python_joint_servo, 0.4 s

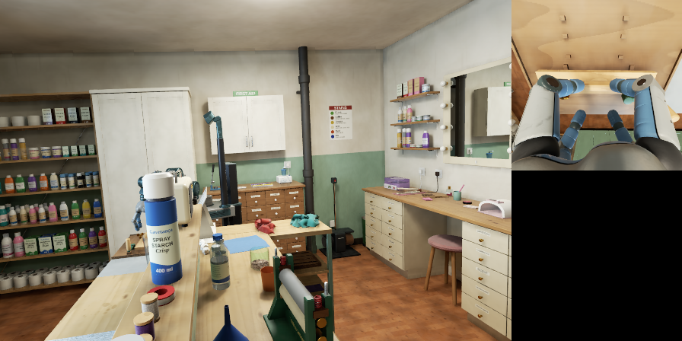R joints -42 -11 52 47 30 77 -6, 548 486 104, 12 -4 -99, 87 49 8, 66, tips 0 -42 157, 43 0 157, 0 43 158, -43 0 158. Torso joints 587. Base. Camera 647 2287 564, -42 -90 -10, -90 43 -6
arm.servo_j([-0.736, -0.191, 0.908, 0.820, 0.524, 1.343, -0.103])
arm.gripper.move(0.066)
arm.move_thumb(0.000, -0.042, 0.157)
arm.move_index(0.043, 0.000, 0.157)
arm.move_middle(0.000, 0.043, 0.158)
arm.move_ring(-0.043, 0.000, 0.158)
torso.move(0.587)
base.move(0.000, 0.000, 0.000)

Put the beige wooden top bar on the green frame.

arm.servo_j([-0.673, -0.257, 0.883, 0.916, 0.405, 1.269, 0.033])
arm.gripper.move(0.038)
arm.move_thumb(0.000, -0.029, 0.156)
arm.move_index(0.029, 0.000, 0.156)
arm.move_middle(0.000, 0.028, 0.156)
arm.move_ring(-0.028, 0.000, 0.156)
